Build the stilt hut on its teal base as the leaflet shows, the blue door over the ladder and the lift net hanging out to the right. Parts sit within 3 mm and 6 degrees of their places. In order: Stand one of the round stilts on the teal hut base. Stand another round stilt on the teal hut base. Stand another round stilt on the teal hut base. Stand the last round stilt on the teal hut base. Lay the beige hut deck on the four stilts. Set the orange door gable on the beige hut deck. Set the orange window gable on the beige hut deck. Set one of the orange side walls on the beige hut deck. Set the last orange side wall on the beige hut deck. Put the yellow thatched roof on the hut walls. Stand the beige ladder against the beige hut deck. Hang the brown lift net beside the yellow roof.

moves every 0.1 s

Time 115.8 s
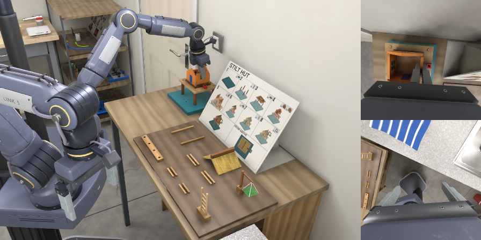C533 R453635379500600500445500417110e382574412 L529673611519598509545500411005e447596579

L499504500
L499504500
L499505499
L498505500
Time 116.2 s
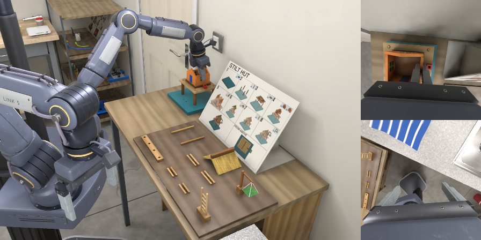C533 R453635379500600500445500417110e382574412 L529675611519598509545500411005e447596579

L498504500
L499503500
hold
hold
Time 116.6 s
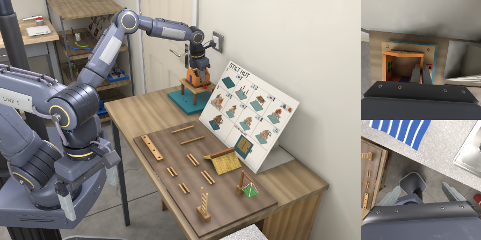C533 R453635379500600500445500417110e382574412 L529676611519598509545500411005e447597579

hold
hold
L499500500
hold
hold
L499500500500500500515
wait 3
L499500500
